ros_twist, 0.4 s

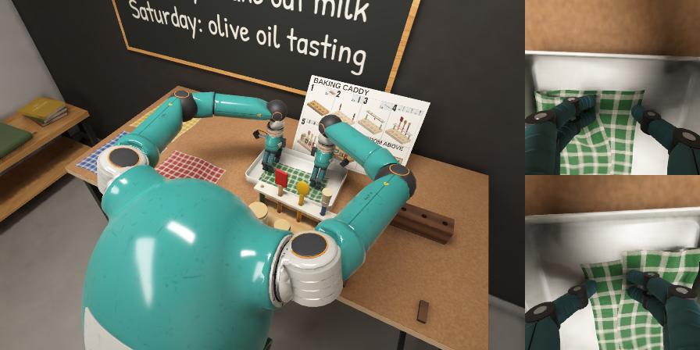R 567 -88 21, -3 0 -100, -100 -4 3, 36, tips 0 -27 145, 12 26 146, -12 26 147. L 555 96 21, -4 0 -100, 100 3 -4, 44, tips 0 32 145, 12 -29 146, -12 -28 146. Base. Camera -202 -295 828, 61 35 -71, 50 -87 0

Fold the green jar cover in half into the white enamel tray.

right_twist: {linear: {x: -0.014, y: 0.000, z: 0.000}, angular: {x: 0.00, y: 0.00, z: 0.00}}
right_gripper: {position: 0.057}
right_thumb: {thumb_x: 0.000, thumb_y: -0.022, thumb_z: 0.001}
right_index: {index_x: 0.000, index_y: 0.023, index_z: 0.000}
right_middle: {middle_x: 0.000, middle_y: 0.015, middle_z: 0.000}
left_twist: {linear: {x: -0.013, y: 0.001, z: 0.000}, angular: {x: 0.00, y: 0.00, z: 0.00}}
left_gripper: {position: 0.064}
left_thumb: {thumb_x: 0.000, thumb_y: 0.016, thumb_z: -0.002}
left_index: {index_x: 0.000, index_y: -0.012, index_z: 0.000}
left_middle: {middle_x: 0.000, middle_y: -0.012, middle_z: 0.000}
cmd_vel: {linear: {x: 0.000, y: 0.000}, angular: {z: 0.000}}
